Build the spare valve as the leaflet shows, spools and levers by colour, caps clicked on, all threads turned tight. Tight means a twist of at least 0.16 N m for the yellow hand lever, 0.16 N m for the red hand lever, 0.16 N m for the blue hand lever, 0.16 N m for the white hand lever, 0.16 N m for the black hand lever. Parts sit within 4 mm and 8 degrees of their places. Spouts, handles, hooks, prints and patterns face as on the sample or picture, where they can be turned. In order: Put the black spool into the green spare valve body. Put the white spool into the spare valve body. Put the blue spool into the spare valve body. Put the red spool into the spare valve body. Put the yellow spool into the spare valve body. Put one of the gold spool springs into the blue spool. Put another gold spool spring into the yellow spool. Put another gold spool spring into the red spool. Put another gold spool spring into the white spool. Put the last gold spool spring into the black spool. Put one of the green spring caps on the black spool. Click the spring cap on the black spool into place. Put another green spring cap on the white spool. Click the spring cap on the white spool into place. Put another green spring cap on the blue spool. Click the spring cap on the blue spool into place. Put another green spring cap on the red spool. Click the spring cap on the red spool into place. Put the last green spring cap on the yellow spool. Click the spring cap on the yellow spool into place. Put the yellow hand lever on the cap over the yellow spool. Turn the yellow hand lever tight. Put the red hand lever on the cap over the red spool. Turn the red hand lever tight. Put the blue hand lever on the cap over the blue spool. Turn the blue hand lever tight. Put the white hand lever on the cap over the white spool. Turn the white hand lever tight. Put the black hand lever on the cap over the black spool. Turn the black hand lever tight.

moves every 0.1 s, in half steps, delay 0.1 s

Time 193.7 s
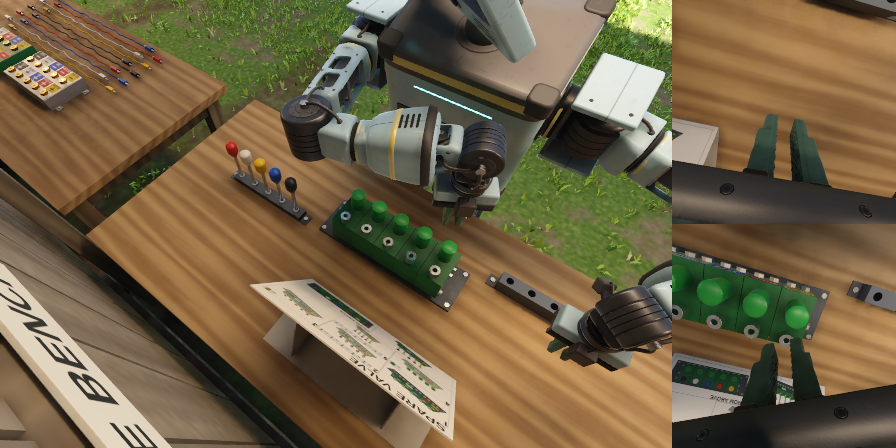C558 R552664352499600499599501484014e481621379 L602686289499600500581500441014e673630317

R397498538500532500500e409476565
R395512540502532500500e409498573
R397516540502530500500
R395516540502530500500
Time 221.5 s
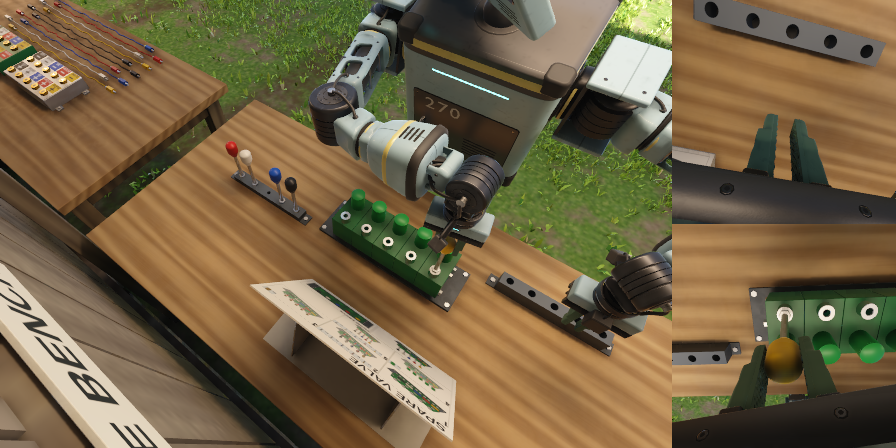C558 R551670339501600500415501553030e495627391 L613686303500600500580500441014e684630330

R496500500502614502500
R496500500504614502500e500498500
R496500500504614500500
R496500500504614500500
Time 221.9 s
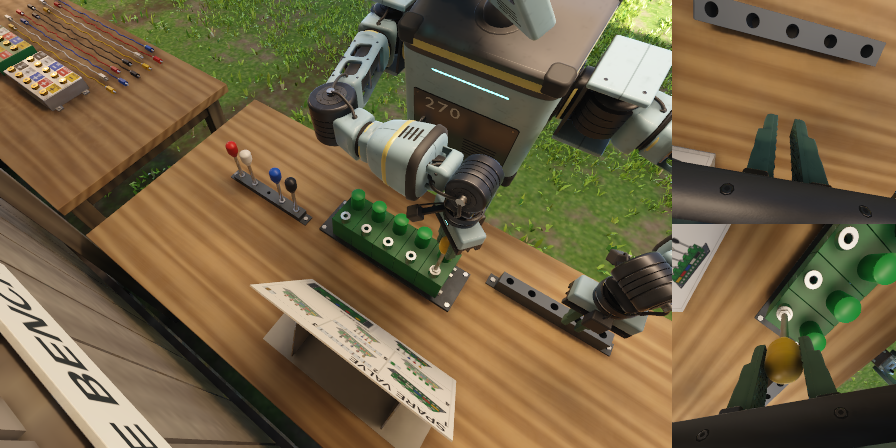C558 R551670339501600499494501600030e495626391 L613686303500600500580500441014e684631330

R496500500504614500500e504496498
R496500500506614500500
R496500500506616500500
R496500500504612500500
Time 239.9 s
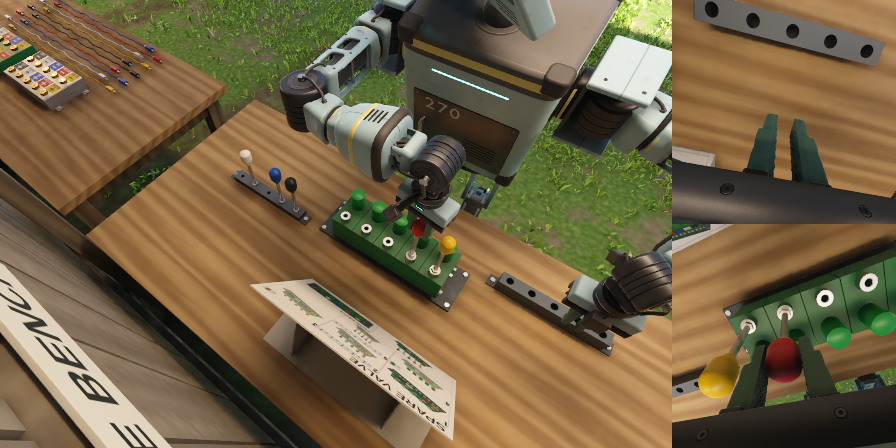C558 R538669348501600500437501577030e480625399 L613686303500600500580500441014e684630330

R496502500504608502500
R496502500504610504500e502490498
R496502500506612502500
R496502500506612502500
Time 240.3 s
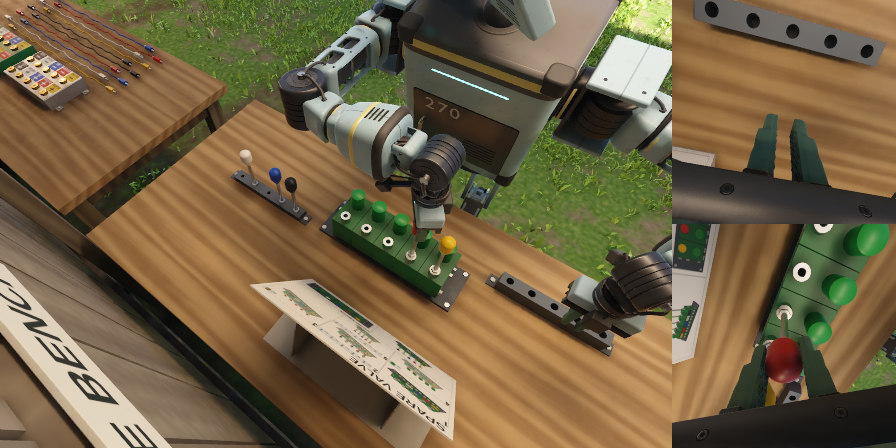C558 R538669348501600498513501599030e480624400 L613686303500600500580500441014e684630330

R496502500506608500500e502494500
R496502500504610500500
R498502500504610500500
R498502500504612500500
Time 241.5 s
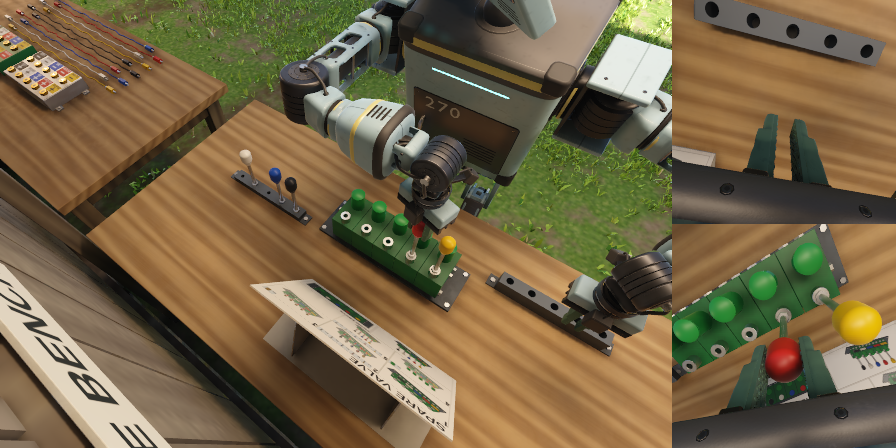C558 R538669348501600500544499410030e480620400 L613686303500600500580500441014e684630330

R498502498504610502500
R498502498504610502500
R498502498504602502500
R498502498504562500500
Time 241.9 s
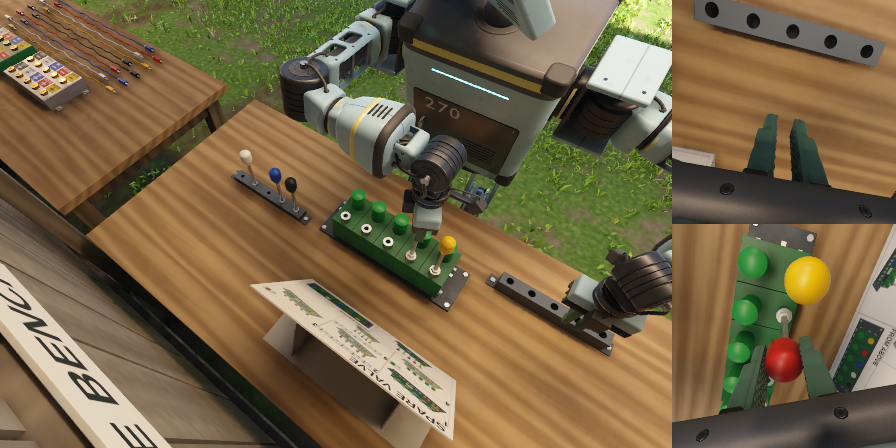C558 R538669348500600499475499403030e480618400 L613686303500600500580500441014e684630330

R498502498502522500500
hold
hold
R498502498502452500512e500500500
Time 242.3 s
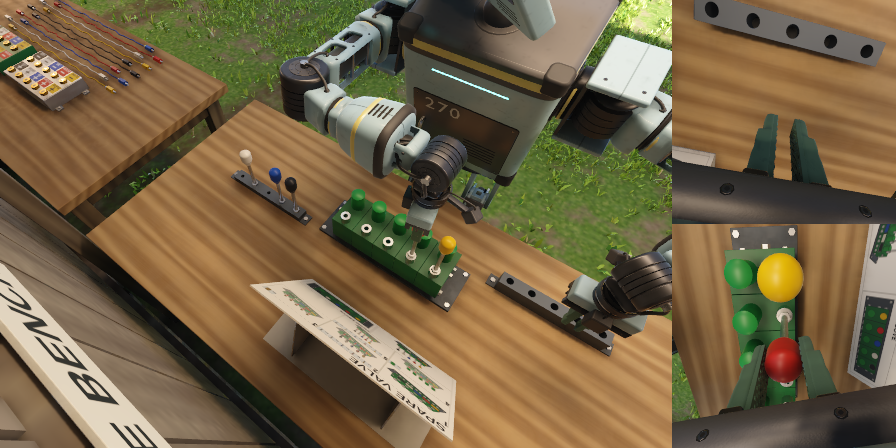C558 R538669348500600499457499410030e481618400 L613686303500600500580500441014e684630330

R498502498500404500500
R498502498500384500500
R500500500500382500500e500506500
R500500500498384498500
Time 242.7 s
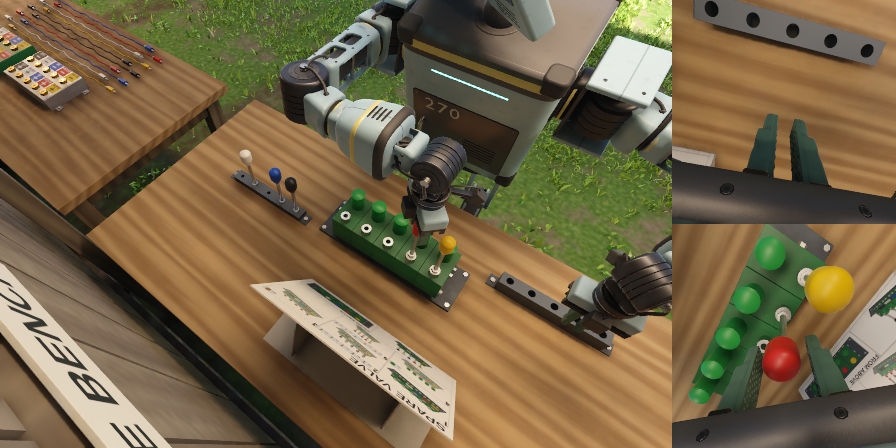C558 R538670348500600500523500403042e481619400 L613686303500600500580500441014e684631330

R500500500498386498500
R500502500498386500500e500506500
R500500500498384500500
R500500500500384500500
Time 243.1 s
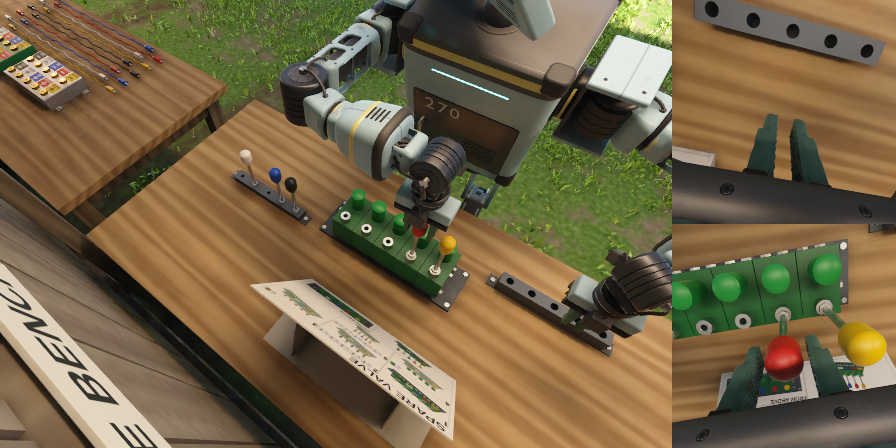C558 R538670348500600500589500455042e480621400 L613686303500600500580500441014e684630330

R500502500500386500500
R500500500498384500500e500502500
R500500500498384500500
R500500500498384500500
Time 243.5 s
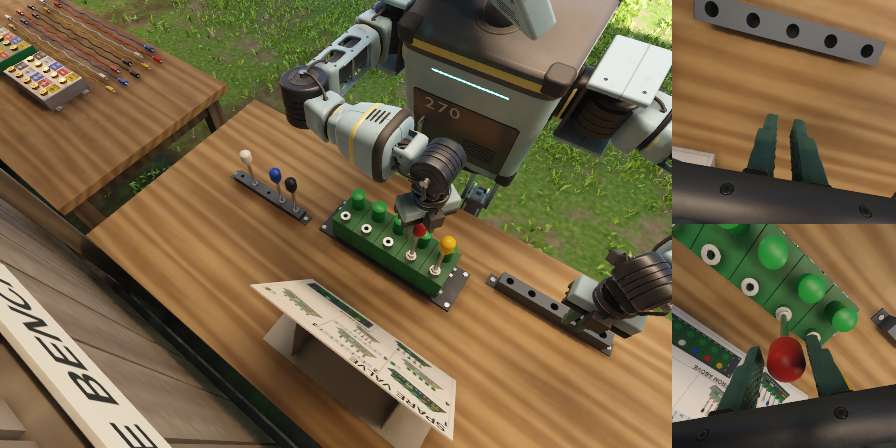C558 R538670348500600500587500549042e481622399 L613686303500600500580500441014e684630330

R500500500498386498500e498504500
R500500502498384498500
R500500502498384500500
R500500500498384500500e502502500
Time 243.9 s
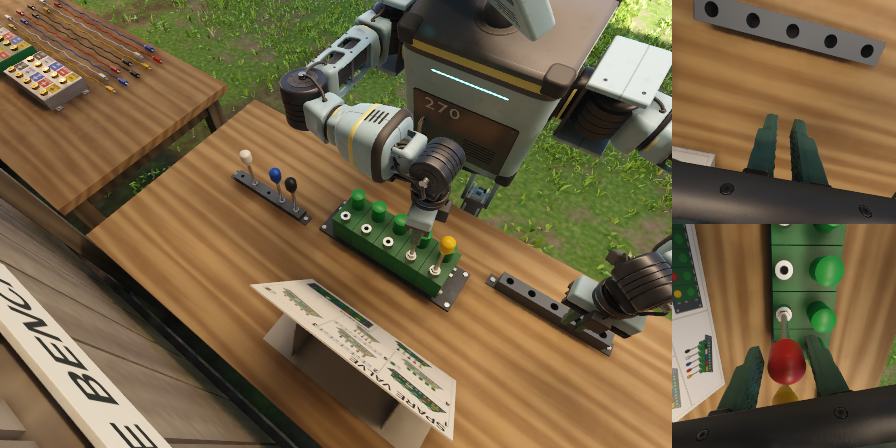C558 R538670348500600500529500596042e480623399 L613686303500600500580500441014e684631330

R500500500498384500500
R500500500498384500500
R500502500498386500500
R500500498498386500500e500498500
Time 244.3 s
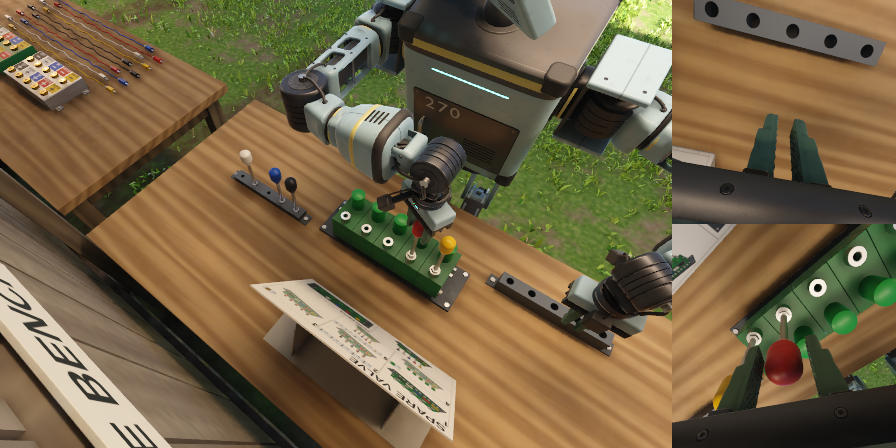C558 R538670348500600500446500584042e481625399 L613686303500600500580500441014e684630330

R500500500498384498500
R500500500498384498500
R500500500498402500460
R500500500500480500460e502496498
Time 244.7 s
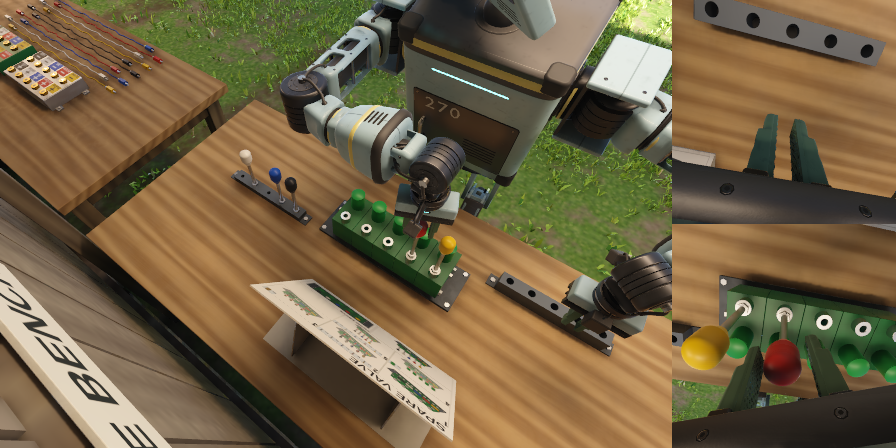C558 R538670348500600500400500507040e481626399 L613686303500600500580500441014e684630330

R500500500502566500461
R496500500502606502500
R498500500502612502500
R498500500502614502500e500492500
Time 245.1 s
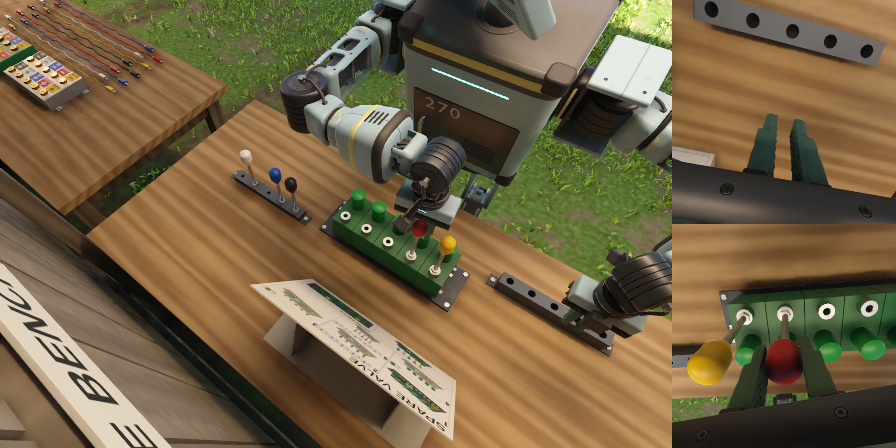C558 R538670348501600500417501556030e481625399 L613686303500600500580500441014e684630330

R498500500504614502500
R498500500504614502500
R498500500504612502500e504492498
R498500500506614502500
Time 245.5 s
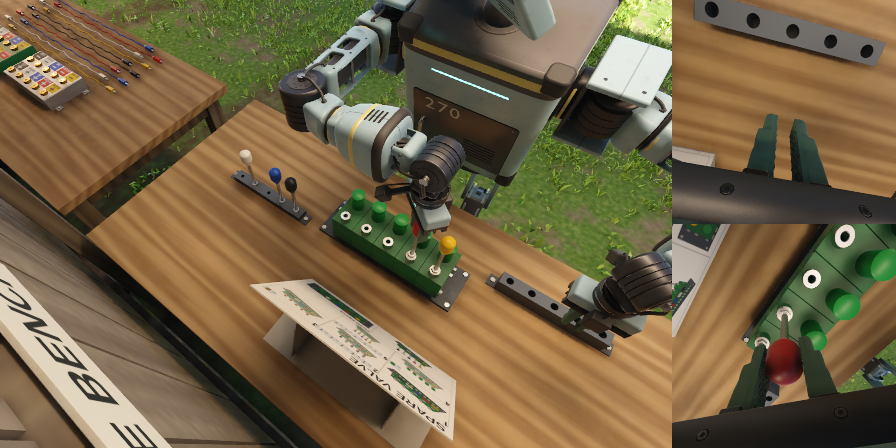C558 R538670348501600499489501599030e480625400 L613686303500600500580500441014e684630330

R498500498506614500500
R498500498504614500500e502492498
R498500498504614500500
R498500498504614500500
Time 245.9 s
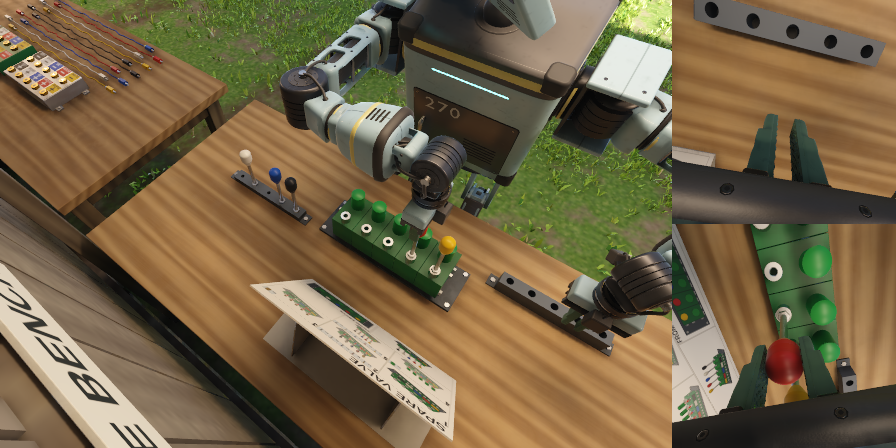C558 R538670349500600499567501574030e480623399 L613686303500600500580500441014e684630330

R498500498502614498500
R498500496502614498500e500492502
R498500496502614498500
R498500496502614500500
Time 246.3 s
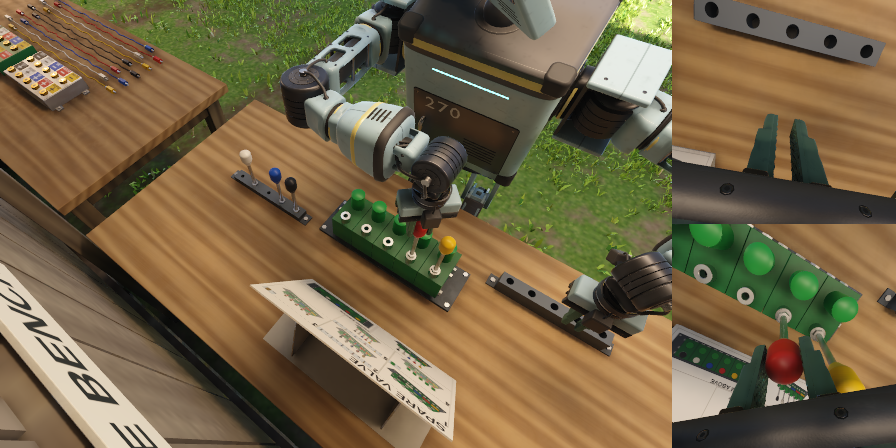C558 R538670349500600500599500487030e481622399 L613686303500600500580500441014e684630330

R496500496502614500500e498492500
R496500496502614500500
R496500496502614502500
R496500496502614502500
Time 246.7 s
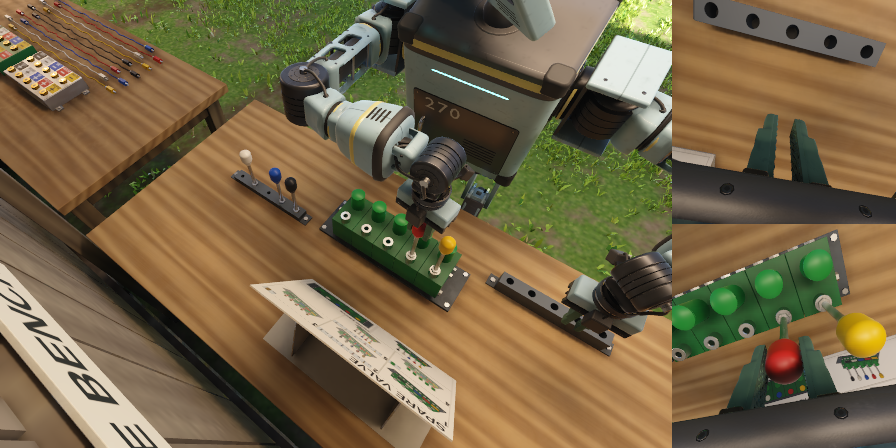C558 R538670349501600500564500423030e480621399 L613686303500600500580500441014e684631330

R496500498502614502500e502486502
R496500498504616502500
R494500498504606502500
R496500498502566502500
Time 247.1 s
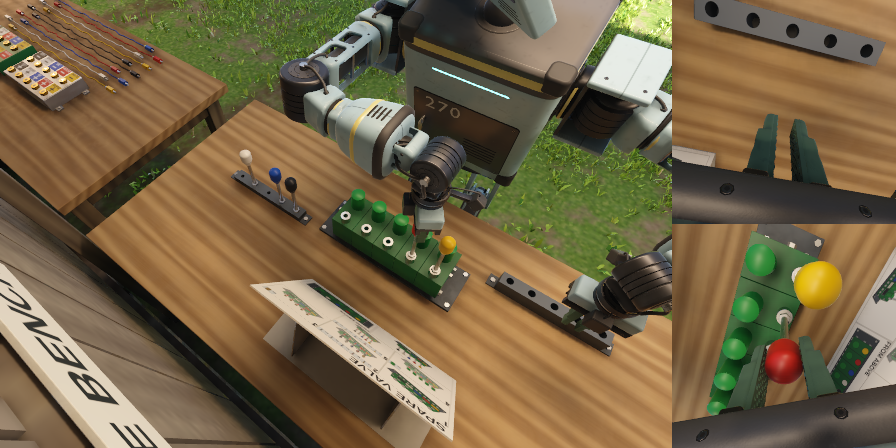C558 R538670348501600499485500401030e480619400 L613686303500600500580500441014e684630330

R496500498502524502500
hold
hold
R496500498502452500512
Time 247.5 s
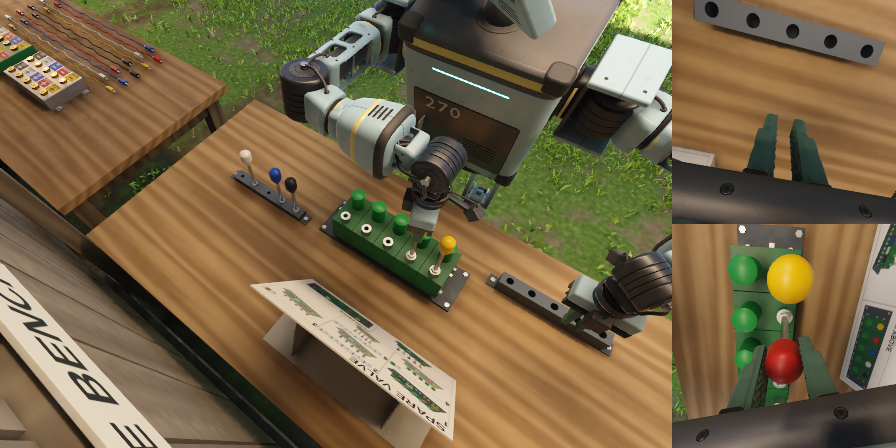C558 R538670348500600499466499406030e481619400 L613686303500600500580500441014e684630330

R496500498500402500500e500502498
R496500498500384500500
R498500500500382500500
R502500500498384500500e500506500
